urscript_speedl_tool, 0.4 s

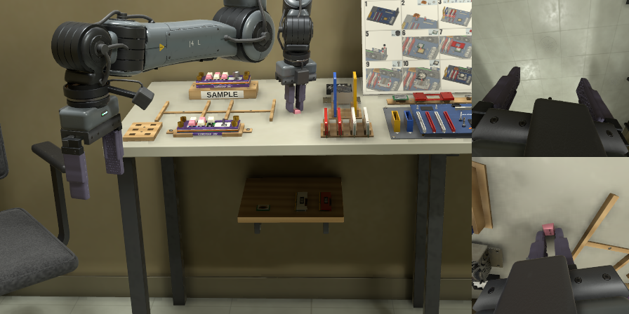R 125 600 1976, -5 99 13, -94 0 -35, 17. L -236 447 1134, 0 100 0, 37 0 93, 94. Base. Camera 616, -2 35 94, 100 5 0

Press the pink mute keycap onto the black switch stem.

speedl(in_tool([-0.001, -0.001, -0.008, 0.00, 0.00, 0.00]), a=5) # right
rq_move(224) # right
speedl(in_tool([0.000, 0.000, 0.000, 0.00, 0.00, 0.00]), a=5) # left
rq_move(0) # left
set_base([0.000, 0.000, 0.000])
